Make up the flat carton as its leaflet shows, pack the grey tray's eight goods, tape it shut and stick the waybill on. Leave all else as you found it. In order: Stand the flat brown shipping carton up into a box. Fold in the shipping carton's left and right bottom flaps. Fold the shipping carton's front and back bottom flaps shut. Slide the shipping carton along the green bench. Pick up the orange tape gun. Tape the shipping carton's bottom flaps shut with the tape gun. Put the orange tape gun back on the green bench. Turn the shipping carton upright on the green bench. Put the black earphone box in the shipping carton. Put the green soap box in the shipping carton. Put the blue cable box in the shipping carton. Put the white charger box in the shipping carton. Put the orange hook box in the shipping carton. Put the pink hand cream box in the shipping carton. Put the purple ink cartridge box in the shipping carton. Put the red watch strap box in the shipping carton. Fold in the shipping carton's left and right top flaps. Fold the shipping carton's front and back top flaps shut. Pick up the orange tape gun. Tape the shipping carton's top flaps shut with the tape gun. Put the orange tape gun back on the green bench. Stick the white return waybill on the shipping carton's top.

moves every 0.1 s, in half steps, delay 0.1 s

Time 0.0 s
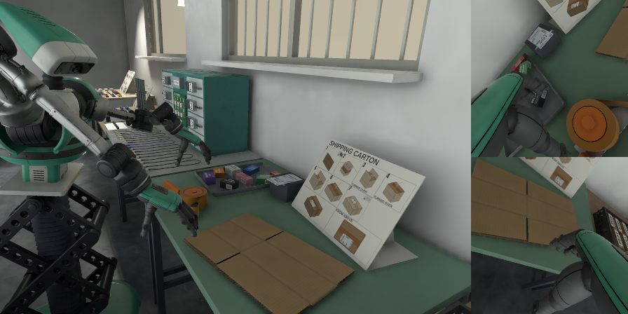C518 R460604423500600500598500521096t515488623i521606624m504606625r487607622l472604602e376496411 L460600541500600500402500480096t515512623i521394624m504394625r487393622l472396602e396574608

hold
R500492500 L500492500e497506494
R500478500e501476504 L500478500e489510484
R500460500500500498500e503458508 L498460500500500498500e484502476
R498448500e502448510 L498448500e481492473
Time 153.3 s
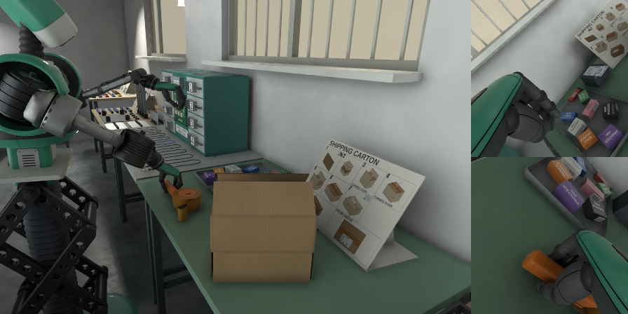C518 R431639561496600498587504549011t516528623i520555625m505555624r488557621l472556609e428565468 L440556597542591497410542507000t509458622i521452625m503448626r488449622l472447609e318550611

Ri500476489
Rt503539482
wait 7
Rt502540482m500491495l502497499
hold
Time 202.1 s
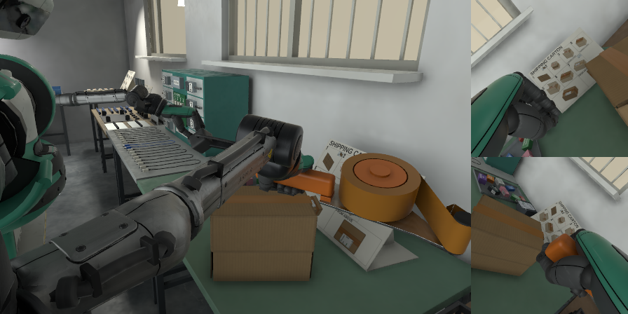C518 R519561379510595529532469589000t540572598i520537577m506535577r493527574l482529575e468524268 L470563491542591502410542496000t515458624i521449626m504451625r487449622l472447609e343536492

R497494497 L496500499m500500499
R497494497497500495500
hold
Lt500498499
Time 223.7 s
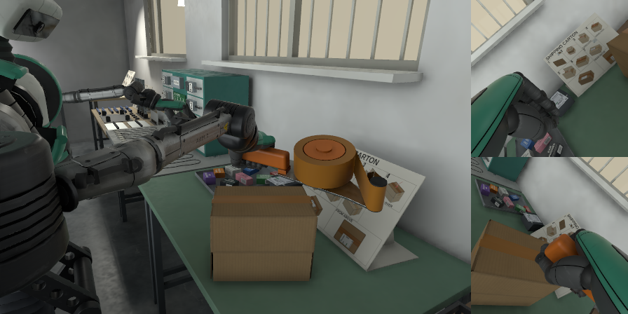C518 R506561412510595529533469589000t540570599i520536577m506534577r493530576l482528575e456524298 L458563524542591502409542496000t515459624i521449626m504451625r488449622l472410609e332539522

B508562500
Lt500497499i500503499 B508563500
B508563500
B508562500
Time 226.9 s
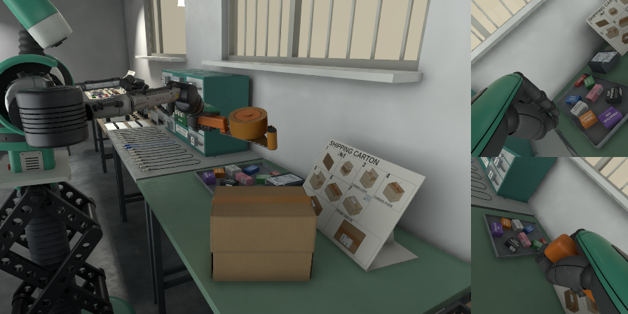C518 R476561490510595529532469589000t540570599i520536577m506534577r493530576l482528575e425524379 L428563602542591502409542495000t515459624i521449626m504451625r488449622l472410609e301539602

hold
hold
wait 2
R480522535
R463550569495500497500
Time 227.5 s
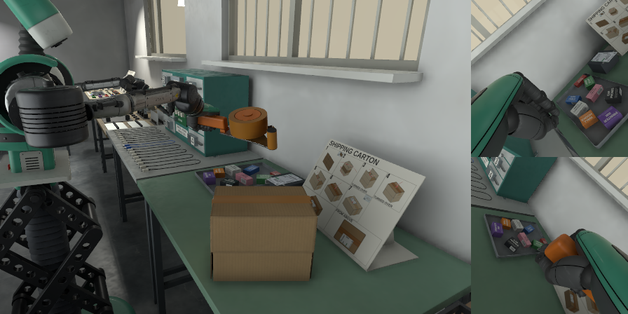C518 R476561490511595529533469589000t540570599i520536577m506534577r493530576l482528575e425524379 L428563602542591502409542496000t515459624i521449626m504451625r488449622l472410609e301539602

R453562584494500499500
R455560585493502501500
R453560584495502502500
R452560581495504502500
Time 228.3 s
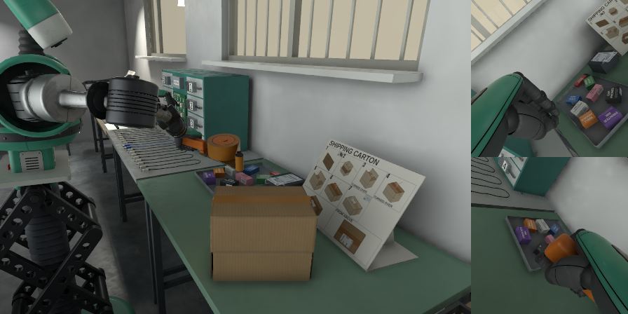C518 R456588525503597523540478589000t540570599i520536577m506534577r492530576l482528575e449523407 L428563602542591502409542495000t515459624i521449626m504451625r488449622l472410609e301539602

R447562578491512511500e528544601
R448560576491514511500e518546602
R448562576492514514500e509544602
R446562575492516514500e500546598
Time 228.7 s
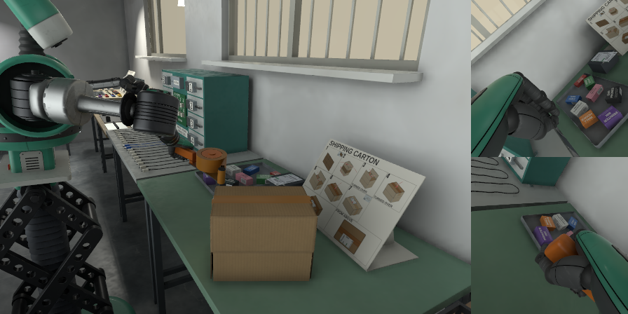C518 R444602542493598519549487586000t540570599i520536577m506534577r492530576l482529575e455532429 L428563602542591502409542495000t515459624i521449626m504451625r488449622l472410609e301539602

R445564573491516516500e489550597
R447564569490518517500e480550592
R455574560491516516500e475550580
R466584545493512512500e472552562
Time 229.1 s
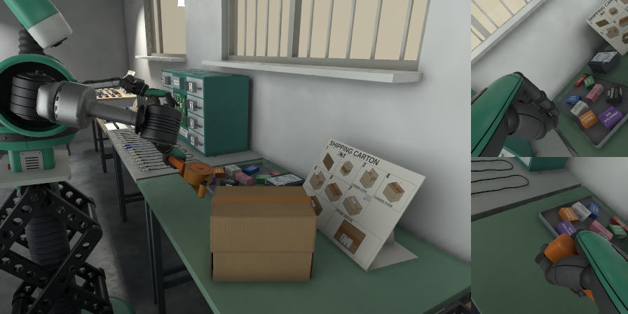C518 R432616558479597515560500580000t540570600i520536577m506535577r492530576l482529575e453543449 L428563602542591502409542495000t515459624i521449626m504451625r488449622l472410609e301539602

R480582523494508506500e474548538
R494572506e478536522
R501556498e485526510
R501536498e490518506
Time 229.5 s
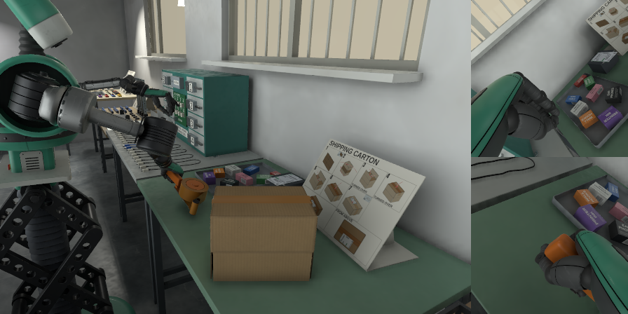C518 R429634562474595514564506577000t540570600i520536577m506535577r492530576l482529575e447554458 L428563602542591502409542495000t515459624i521449626m504451625r488449622l472410609e301539602

R499518497e494508503
Re499500502
hold
R500498500499500497500
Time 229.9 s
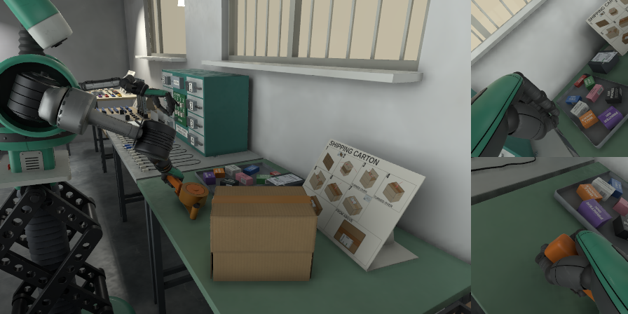C518 R428637562474596514564506577000t540570600i520536577m506535577r492530576l482529575e446556459 L428563602542591502409542495000t515459624i521449626m504451625r488449622l472410609e301539602

hold
Rt498505498i500499505m500500507r499501508l500503507
Rt490471522i501500506m500504511r499505512l499506510
Rt491469519i501505511m500505512r498505512l497506510
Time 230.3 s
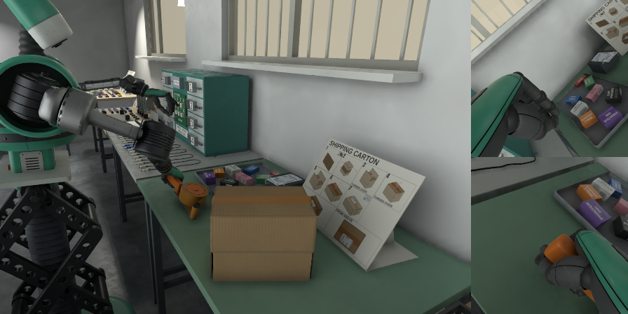C518 R429637562475596514564505577000t540566603i520535580m506534580r492531580l481530579e446556459 L428563602542591502409542495000t515459624i521449626m504451625r488449622l472410609e301539602

Rt491468514i501506511m499506512r498507511l497507510
Rt493467507i501507511m499507511r498508511l497508509
R498502499503500504500t494470504i501508510m499508511r499509511l498509509
Rt495475500i500509509m500510510r499510510l496509508
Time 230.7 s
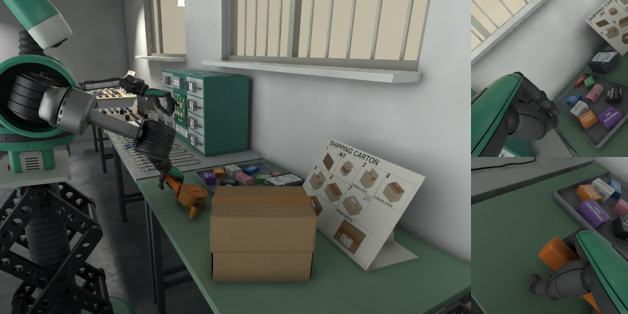C518 R429637562475596514564505577004t530523624i521542594m505543597r489540596l478541592e446556459 L428563602542591502409542495000t515459624i521449626m504451625r488449622l472410609e301539602

R501500498500500500500t497488499i500510509m500511510r499511509l493509507
Ri501511508m501509508r499511508l493510506
R500498500t499500500i498508507m499506507r499508507l495508505
Ri499501504m499503505r499505505
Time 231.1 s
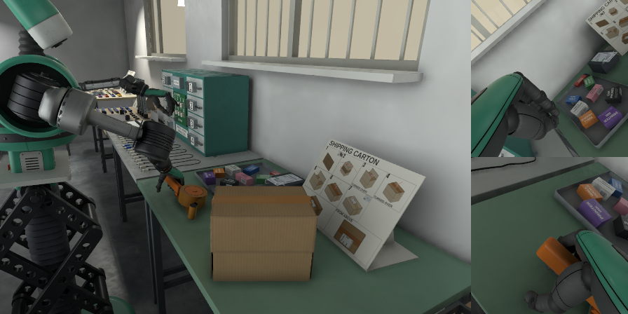C518 R429637562474596515564505577034t526507623i521556606m505555609r488554608l470552602e446557459 L428563602542591502409542495000t515459624i521449626m504451625r488449622l472410609e301539602

Ri499493501m499503505r499504505l499503503
Ri500492501m500503505r499504504l500503503
Rt491500501i500500503m500493501r501496502l501500502
Rt490490501i499510502m500510506r500513505l496512502
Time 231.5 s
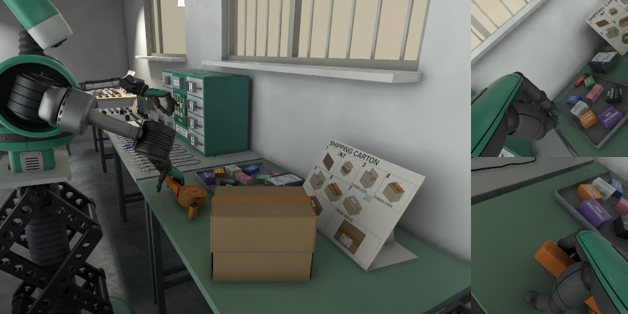C518 R428637562474596515564505577033t525507623i520551610m504559616r487559615l468558606e446557459 L428563602542591502409542495000t515459624i521449626m504451625r488449622l472410609e301539602

Rt492491501i498509501m500516507r501516505l498510502
Ri497515505r500516504l498510502
Ri500515505m500517504r500517502l501506501
Ri503515504m500517503r500517501l501506501
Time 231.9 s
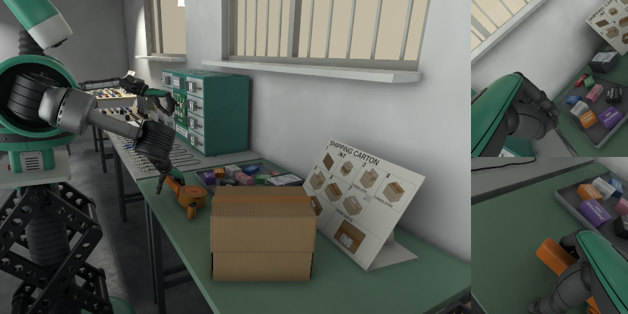C518 R429637562474596515564505577057t515498625i517567616m504573623r488575620l466569609e446557459 L428563602542591502409542495000t515459624i521449626m504451625r488449622l472410609e301539602

Ri506516503m500517502r500517500l502505501
Ri504516502m500511501r500518499l503505501
Ri499511502m500510500r499517498l503505501
Ri497507501m500511499r499504500l503505500
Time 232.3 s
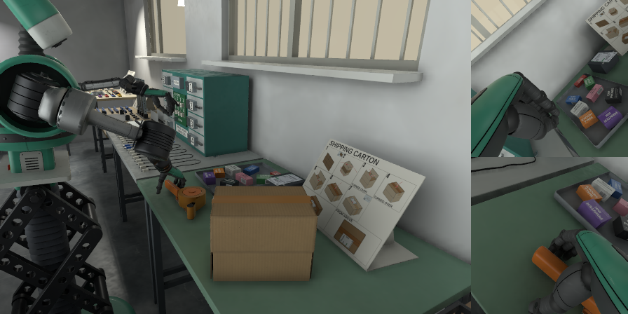C518 R429637562475596515564505577076t515498625i523588620m504591626r488598620l469576610e446556459 L427563602542591502409542495000t515459624i521449626m504451625r488449622l472410609e301539602

Ri497504501m500511498r500495501l503506500
Ri498504502m499506499r500492502l503506499
Ri499503501m499498500r500493501l501505500
R498498499m500493501r500490502l500504499
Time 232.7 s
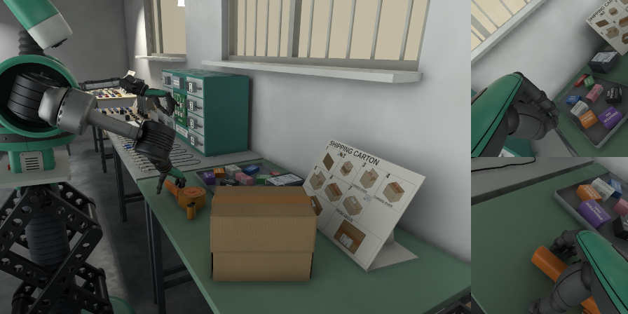C518 R429637562475596515564505577085t515498625i519594622m504602624r488598621l472584610e446557459 L428563602542591502409542495000t515459624i521449626m504451625r488449622l472410609e301539602

R498476499m500493501r500488501l500504499e508482498
R500446500r500490501l499504499e515466494
R502418501i501499502r500501500l500502500e521456491
R501406498i501497503m500499500r500507500l500501500e521452487
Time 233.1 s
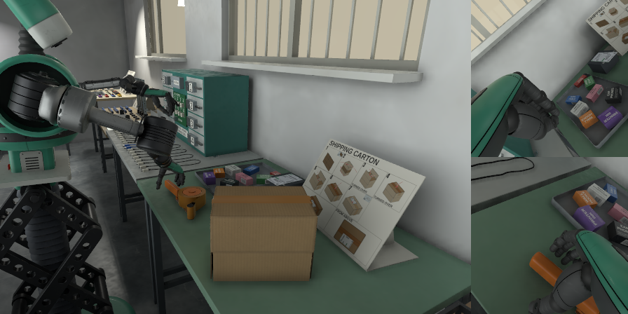C518 R429629562475596515564505577082t515498625i519595622m504594625r488585622l472589609e447553458 L428563602542591502409542495000t515459624i521449626m504451625r488449622l472410609e301539602

R514410480501500498500i502497503r500508499l500502500e524450470
R529418461503500495500i501499502l499503499e525450448
R542434441503500490500l499504499e523458430
R552444428505500487500e518462416
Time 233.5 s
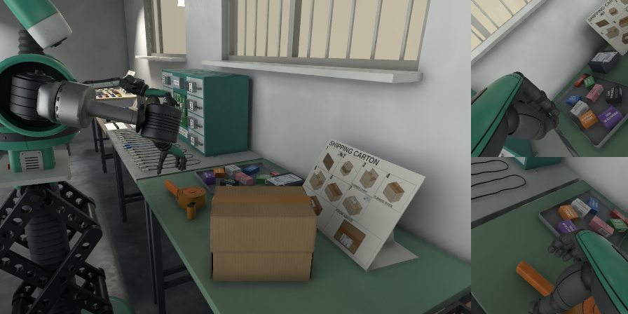C518 R433611556478596517564502577080t515498625i521593625m504594625r488593622l471591609e452543451 L427563602542591502409542495000t515459624i521449626m504451625r488449622l472410609e301539602

R557450424505500487500
R557450424505500487500
R555452423505500487500
R555452423505500487500e487466405
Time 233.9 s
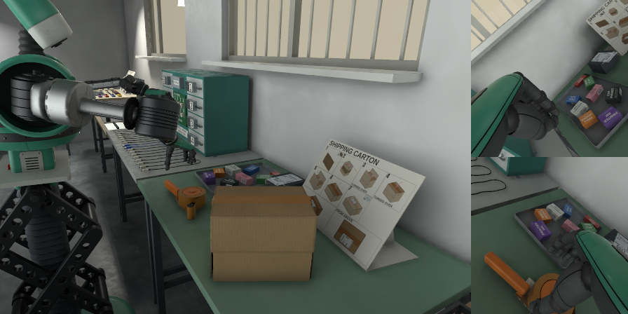C518 R446600540488597521564491576080t515498625i521593625m504594625r488594622l470594608e455536432 L428563602542591502409542495000t515459624i521449626m504451625r488449622l472410609e301539602

R557452424505500487500e480466409
R557450424506500485500e472468411
R557452424503500486500e465476411
R556452426503500486500e459480415
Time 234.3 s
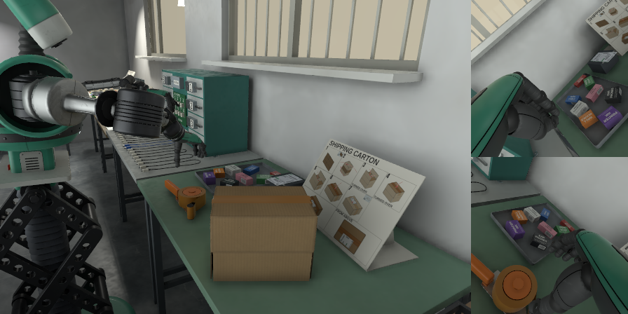C518 R459590524499597525563481576080t515498625i521593625m504594625r488594622l470594608e450529412 L428563602542591502409542495000t515459624i521449626m504451625r488449622l472410609e301539602

R556452426505500487500e453484421
R556454426505500487500e448490425
R556452426506500485500e445490430
R557452424506500485500
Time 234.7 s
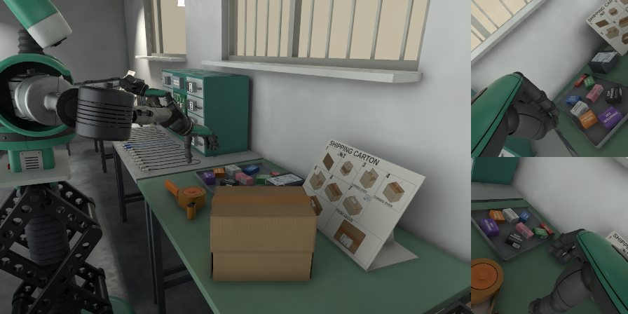C518 R471579507510595528560472575080t515498625i521593625m504594625r488594621l470594608e440526394 L428563602542591502409542495000t515459624i521449626m504451625r488449622l472410609e301539602

R558452425505500487500
R558452425505500487500
R558452425506502485500
R554454429506502485500
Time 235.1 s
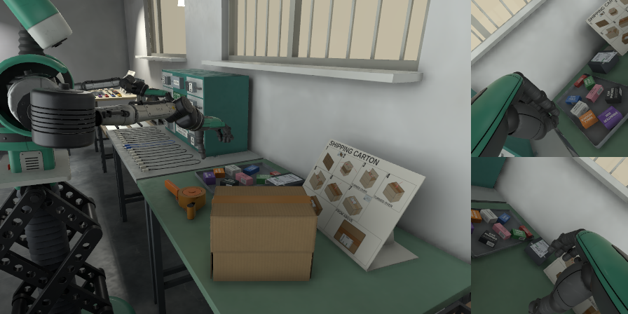C518 R484569491520593532557462573080t515498625i521593625m504594625r488594621l470594608e428525381 L428563602542591502409542495000t515459624i521449626m504451625r488449622l472410609e301539602

R535472453503500490500
R514488483
hold
R499500502
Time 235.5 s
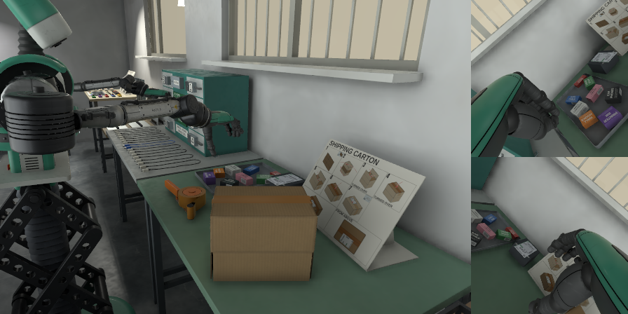C518 R491563483525591534554458572080t515498625i521593625m504594625r488594621l470594608e421526377 L427563602542591502409542495000t515459624i521449626m504451625r488449622l472410609e301539602

hold
B501496497
B504487492
B507477486
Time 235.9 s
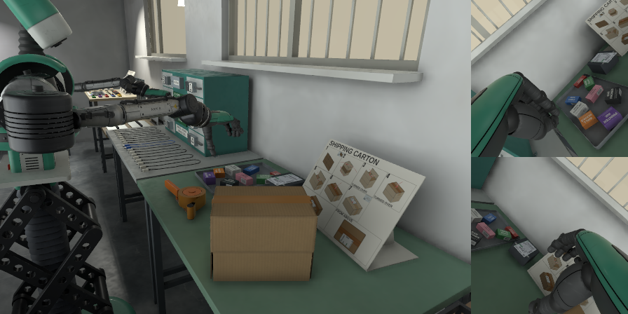C518 R491563482526591533555458572080t515498625i521593625m504594625r488594621l470594608e421526376 L429563601542591501409542496000t515459624i521449626m504451625r488449622l472410609e302539602

B509467480
B511458474
B513451470
B514445466
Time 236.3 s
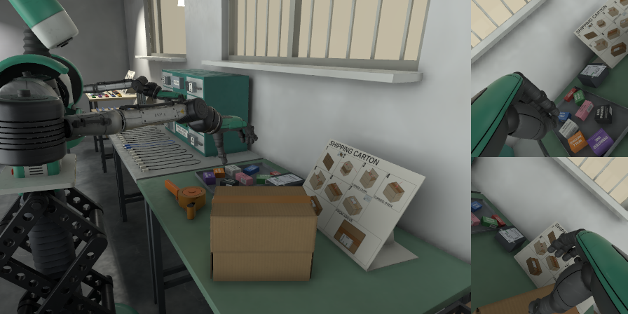C518 R502564460528591532560458568080t515498625i521593625m504594625r488594621l470594608e424526362 L448563584542591498409542502000t515459624i521449626m504451625r488449622l472410609e319539595

B515439463
B516436460
B516434459
B516434459
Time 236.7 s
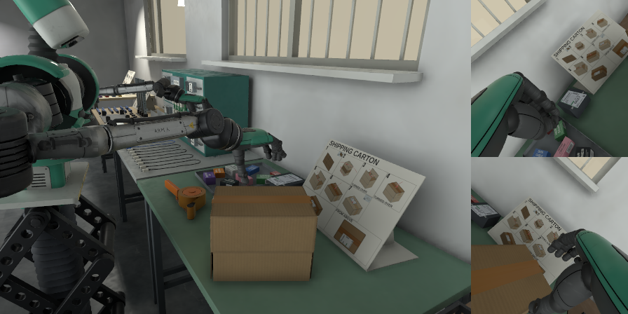C518 R516564423531591528567458561080t515498625i521593625m504594625r488594621l470594608e428526335 L476563551542591494410542512000t515459624i521449626m504451625r488449622l472410609e348539578

B516435460
B516438462
B514443465
B513450469
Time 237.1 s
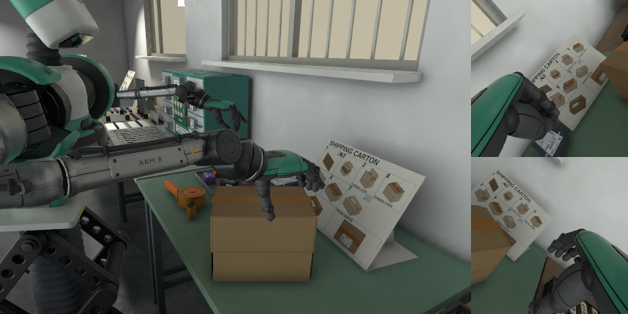C518 R526564382534591525574458553080t515498625i521593625m504594625r488594621l470594608e428526305 L501563514540591489412542523000t515459624i521449626m504451625r488449622l472410609e378539555

B511457473
B509465479
B507475485
B505485491
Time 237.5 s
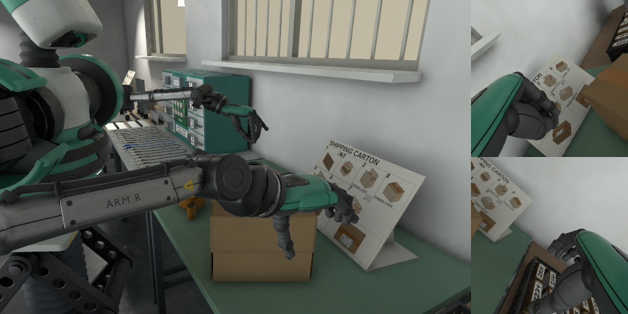C518 R530564355536591523577458547080t515498625i521593625m504594625r488594621l470594608e426526284 L515563489539591487414542529000t515459624i521449626m504451625r488449622l472410609e396539538

hold
hold
hold
hold
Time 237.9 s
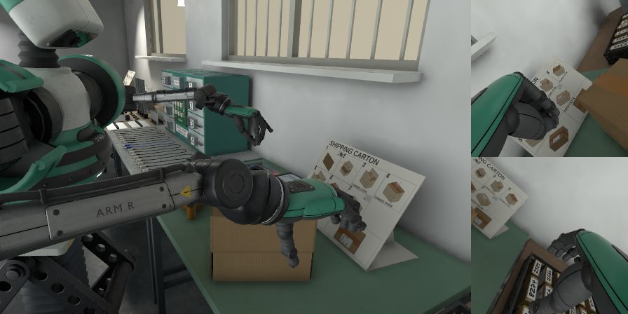C518 R530564353536591522578458546080t515498625i521593625m504594625r488594621l470594608e425526280 L517563487539591486414542530000t515459624i521449626m504451625r488449622l472410609e400539535

hold
R496510516502486498500i500499500m500499500r500499500l502499500 L500508498498516500500
R489518541504472497500t500504500i500495500m500495500r500495500l502495501 L499518506496530498500
R487522553504468497500r500495500 L500522514497536496500
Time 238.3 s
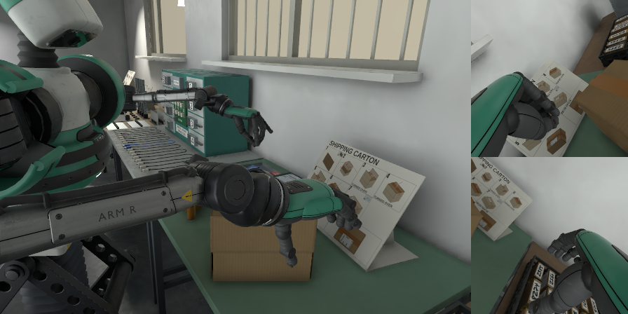C518 R529565355535590525574457551080t515498625i521593625m504593625r488593621l472593608e426526281 L516564486538591482417542536000t515459624i521449626m504451625r488449622l472410609e400539535

R487522553504468497500t500504500i500495500m500495500r500495500l500492501 L500522514495536495500
R488522551506468497500t500504500i500495500m500495500r500495500l500493501 L501520510494538497500
R488522547506468497500t500504500i500495500m500495500r500495500l500494500 L501520504494538497500
R488522547504468497500t500504500i500495500m500495500r500495500l500495500 L501518504497538496500
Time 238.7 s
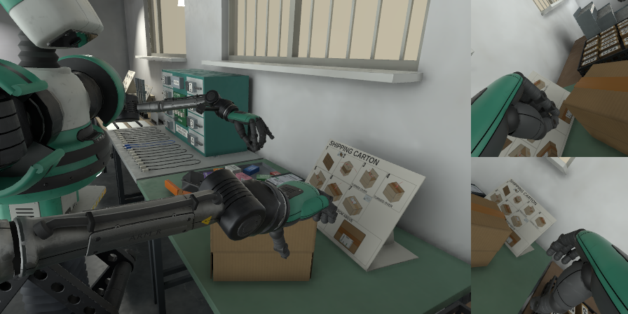C518 R526570367530588537559453566067t515504625i521585625m504586625r488586621l472583609e432526282 L516569489534589469431546555000t515459624i521449626m504451625r488449622l472410609e402547533

R488522549504466497500t500504500i501495500m500495500r500495500l500495500 L501520506497536496500
R488522551504466497500t500504500i501495500m500495500r500495500l500495500 L501520508495536495500
R485522553504466497500t500504500i500495500m500495500r500495500l500495500 L501522508494536497500
R485522553504466497500t500504500i500495500m500495500r500495500l500495500 L503522508496538498500
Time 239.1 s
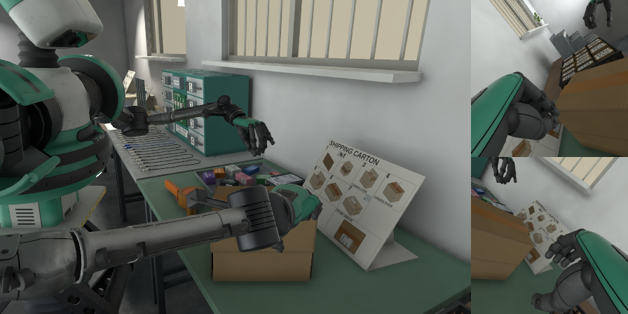C518 R523575378521586546540449577056t515508625i521579625m504580625r488580621l472577609e440528285 L516574490527586457450550570000t515459624i521449626m504451625r488449622l472410609e411558528

R488522551506466499500t500504500i500495500m500495500r500495500l500495500 L503520506496538498500
R490522549506468499500t500505500i500495500m500495500r500495500l500495500e545532528 L501520506496536498500
R488522551504468497500t500505500i500495500m500495500r500495500l500495500e539544529 L501520506496536498500
R488528551504470497500t500505500i500495500m500495500r500495500l500495500e536552533 L501520506497536496500
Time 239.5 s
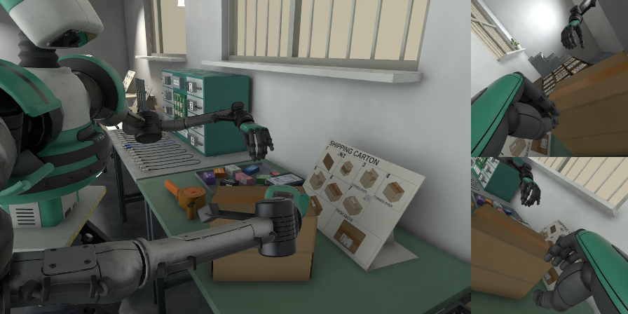C518 R520580390510584554519445582044t515514625i521573625m504573625r488573622l472570609e450533290 L516578491515584449472554579000t515459624i521449626m504451625r488449622l472410609e423562522

R490538549504472497500t500505500i500495500m500495500r500495500l500495500e535556539 L501522506497536496500
R492554547502478498500t500506500i500495500m500495500r500495500l500495500e529562542 L502536498496532498500
R495568544502484498500t500506500i500495500m500495500r500495500l500495500e521568543 L503554490498526500500
R497580540502490498500t500506500i500495500m500495500r500495500l500495500e515564542 L502576480500518500500
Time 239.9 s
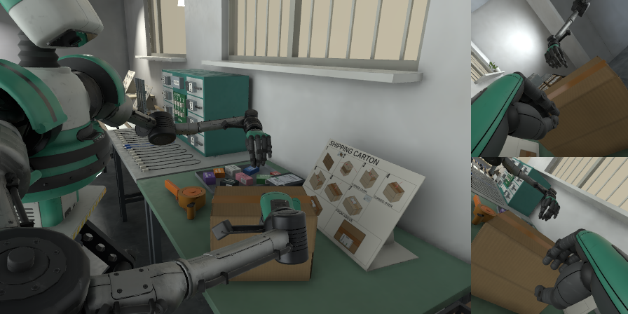C518 R517589400501582557502443582031t515520625i521566626m504567625r488567622l472564609e457545298 L516585491504582443494557582000t515459624i521449626m504451625r488449622l472410609e437561516

R497584538t500506500i500494500m500495500r500495500l501495500 L500588472500510500500
R497578542t500506500i500494500m500495500r500495500l501495500 L499594462
R498566546t500506500i500494500m500495500r500495500l500495500 L500592452
R500542561t500506500i500494500m500495500r500495500l500495500 L501564432
